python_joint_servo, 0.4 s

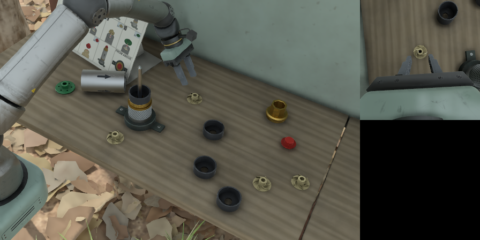R joints 15 53 11 72 -46 61 -71, 672 -205 81, -2 -50 -86, -100 3 0, 44. Torso joints 539. Base. Camera -306 -671 967, 63 31 -71, 50 -87 6
arm.servo_j([0.253, 0.931, 0.190, 1.255, -0.798, 1.063, -1.247])
arm.gripper.move(0.044)
torso.move(0.539)
base.move(0.000, 0.000, 0.000)

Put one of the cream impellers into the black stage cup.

arm.servo_j([0.272, 0.987, 0.171, 1.246, -0.815, 1.003, -1.238])
